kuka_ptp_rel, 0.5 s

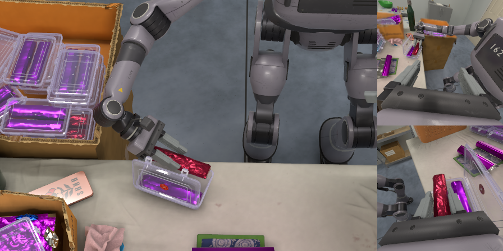R joints 33 54 -23 60 -66 84 -89, 495 -399 88, 26 80 -55, 95 -30 1, 38. L joints 70 24 -39 86 -62 89 -44, 435 37 361, -30 -85 -43, -95 31 4, 94. Torso joints 301. Camera 1276 -286 1448, -54 -6 -84, -6 100 -3

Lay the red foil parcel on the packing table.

R: PTP_REL {A1 -1.57, A2 -0.60, A3 -0.37, A4 5.83, A5 -0.66, A6 -4.24, A7 4.32}
R: GRIP(34.9)
L: PTP_REL {A1 -0.03, A2 0.05, A3 0.03, A4 0.11, A5 0.02, A6 -0.02, A7 0.04}
